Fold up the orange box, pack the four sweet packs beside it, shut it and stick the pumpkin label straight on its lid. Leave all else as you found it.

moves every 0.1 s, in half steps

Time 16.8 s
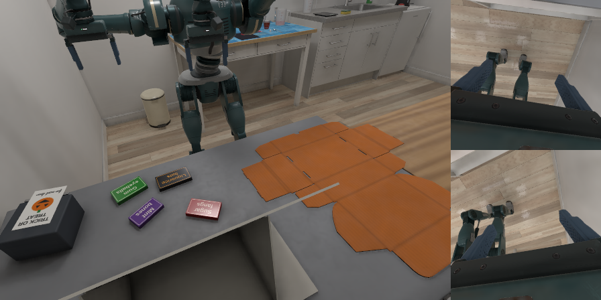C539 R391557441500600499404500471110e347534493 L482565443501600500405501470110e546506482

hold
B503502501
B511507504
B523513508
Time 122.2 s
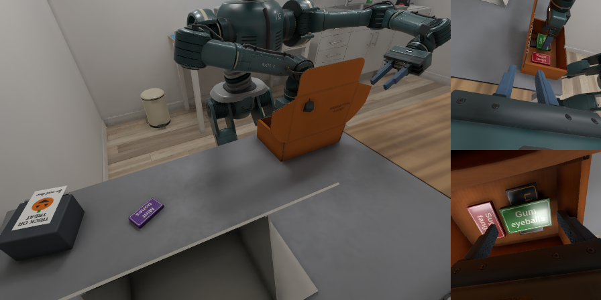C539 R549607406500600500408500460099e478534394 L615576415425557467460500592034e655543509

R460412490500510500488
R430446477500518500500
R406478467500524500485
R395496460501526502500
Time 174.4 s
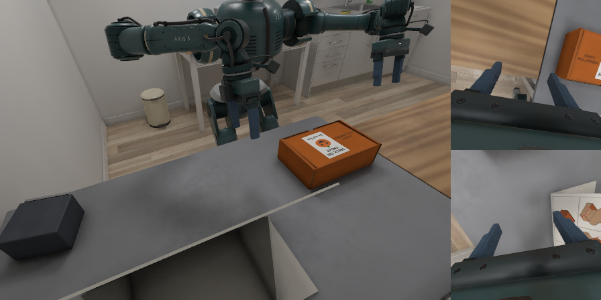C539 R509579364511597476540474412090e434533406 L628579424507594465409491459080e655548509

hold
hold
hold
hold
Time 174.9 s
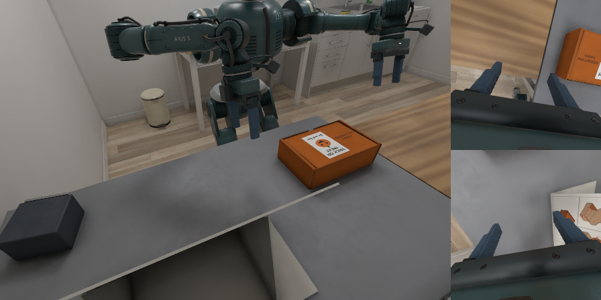C539 R509579364511596476540474412090e434533406 L628579424507594465409491459080e655548509

done
